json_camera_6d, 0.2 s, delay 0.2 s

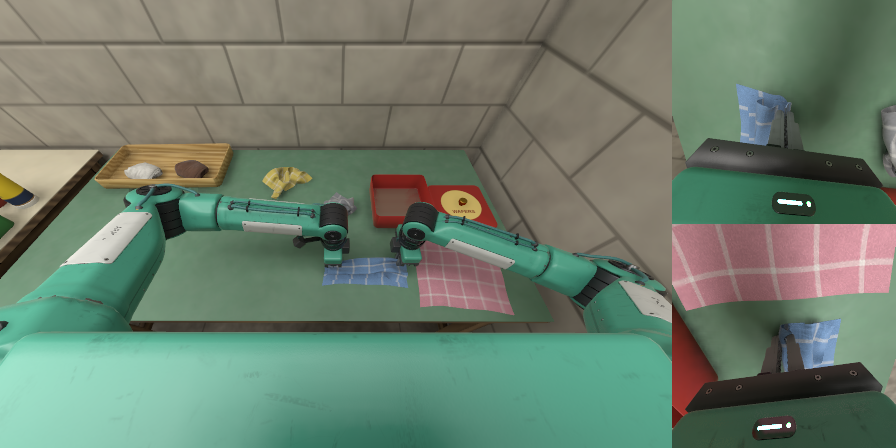R 200 113 706, 0 57 82, -1 82 -57, 9. L -8 117 702, 0 59 81, 1 -81 59, 2. Base. Head 0 54. Camera 660, 0 -58 -81
{"right": {"position": [0.200, 0.113, 0.706], "rotation": [1.000, 0.007, -0.003, -0.008, 0.819, -0.574], "gripper": 0.009}, "left": {"position": [-0.008, 0.117, 0.702], "rotation": [-1.000, -0.007, 0.002, 0.007, -0.811, 0.585], "gripper": 0.002}, "base": [0.000, 0.000, 0.000], "head": [0.002, 0.948]}

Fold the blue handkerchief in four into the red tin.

{"right": {"position": [0.200, 0.090, 0.704], "rotation": [1.000, 0.007, -0.003, -0.008, 0.819, -0.574], "gripper": 0.005}, "left": {"position": [-0.007, 0.095, 0.700], "rotation": [-1.000, -0.006, 0.002, 0.006, -0.811, 0.585], "gripper": 0.000}, "base": [0.000, 0.000, 0.000], "head": [0.003, 0.948]}
